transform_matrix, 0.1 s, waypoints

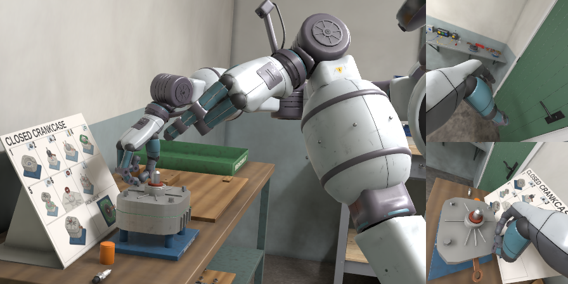R 792 28 986, -1 0 -100, 54 84 -1, 0, tips 24 45 132, 30 70 136, 9 54 88. L 532 589 1231, 79 5 -61, 9 -100 4, 68, tips 21 2 153, 21 -118 155, 9 -54 93. Base. Camera 271 1553 1380, 21 -96 -17, -97 -23 7
right matrix: -0.839 0.544 -0.009 0.792 0.544 0.839 -0.001 0.028 0.007 -0.006 -1.000 0.986; gripper: 0.000; thumb: 0.024 0.045 0.132; index: 0.030 0.070 0.136; middle: 0.009 0.054 0.088
left matrix: 0.603 0.086 0.793 0.532 0.082 -0.996 0.045 0.589 0.794 0.038 -0.607 1.231; gripper: 0.068; thumb: 0.021 0.002 0.153; index: 0.021 -0.118 0.155; middle: 0.009 -0.054 0.093
base: 0.000 0.000 0.000

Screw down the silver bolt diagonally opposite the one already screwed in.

right matrix: -0.713 0.702 0.002 0.790 0.702 0.713 0.003 0.028 0.001 0.003 -1.000 0.983; gripper: 0.001; thumb: 0.026 0.058 0.126; index: 0.030 0.055 0.127; middle: 0.009 0.054 0.085
left matrix: 0.602 0.085 0.794 0.532 0.083 -0.996 0.043 0.589 0.794 0.040 -0.607 1.231; gripper: 0.067; index: 0.021 -0.117 0.155
